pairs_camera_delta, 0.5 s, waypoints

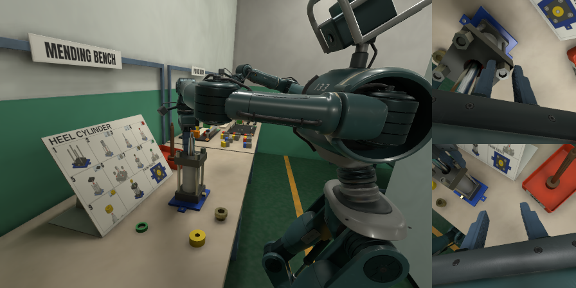R 7 -164 933, -58 81 -9, -52 -28 81, 49. L -110 9 760, -5 96 29, -26 -29 92, 27. Base. Camera 430, 5 -95 -30

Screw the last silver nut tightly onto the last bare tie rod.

R: position x=+0 y=+0 z=+0 | L: position x=+0 y=+0 z=+0 rotation rx=+0.0 ry=+0.2 rz=+0.0 grip=-27 | base forward=+0 left=+0 turn_left=+0.0
